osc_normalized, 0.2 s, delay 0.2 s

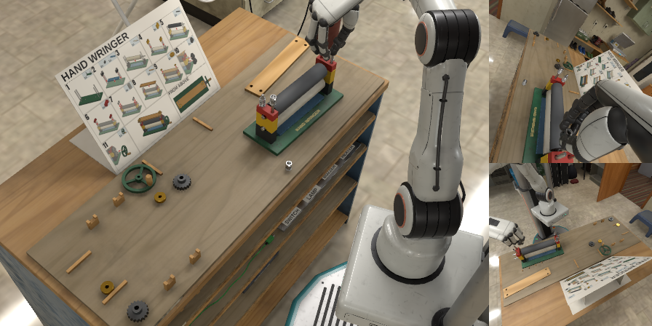R 378 -420 202, 3 4 -100, 74 67 5, 5, tips 22 51 176, 34 77 178, 9 78 178, -14 59 80, -31 59 73. Camera 212 754 1172, 20 -59 -78, -94 -33 1

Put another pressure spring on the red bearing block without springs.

[0.036, -0.068, -0.018, 0.007, -0.008, -0.030, 1.00, 0.000, 0.000, 0.000, 0.000, 0.000, 0.000, 0.000, 0.000, 0.000, 0.000, 0.000, 0.000, 0.000, 0.000, 0.000]
